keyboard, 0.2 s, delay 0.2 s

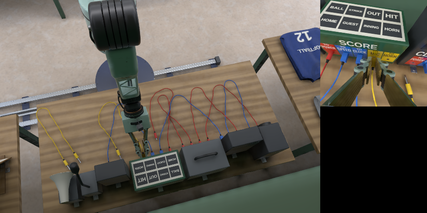R -56 1240 262, 15 78 -61, -97 0 -25, 12. Base. Camera 1302, 2 92 38, 100 -2 0

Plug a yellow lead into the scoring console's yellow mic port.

> a1 w2 x12
